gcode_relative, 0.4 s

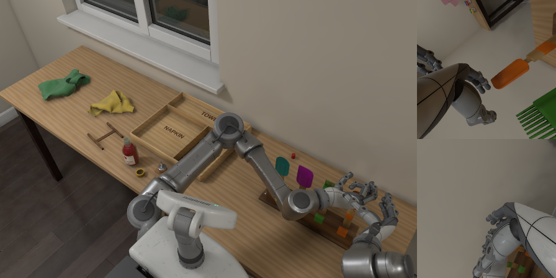R 463 -291 412, 69 72 -6, 67 -67 -32, 104, tips 9 -10 133, 25 112 135, 7 113 135, -11 113 131. L 587 -236 309, 100 2 -3, -2 100 3, 50, tips 13 -17 134, 26 -84 135, 7 -84 135, -11 -43 69. Base. Camera -252 -381 1285, 51 48 -72, 64 -77 -5

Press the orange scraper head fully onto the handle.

T1 G91 G1 X0.1 Y0.6 Z0.1
T2 G91 G1 X15.2 Y26.4 Z-4.0 A5.8 B-1.2 C-0.3 S50.5
T2 M100 (ring) 0.0 0.0 1.0
